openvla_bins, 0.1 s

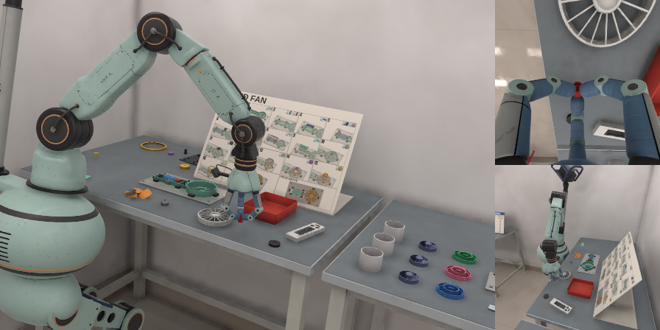R -20 148 1512, -9 95 31, 84 -9 54, 7, tips 0 -12 132, 10 6 132, -10 6 132. Base. Camera 646, 9 -95 -30

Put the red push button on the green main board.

118 121 142 128 124 126 0 128 128 128 128 128 128 128 128 128 128 128 128
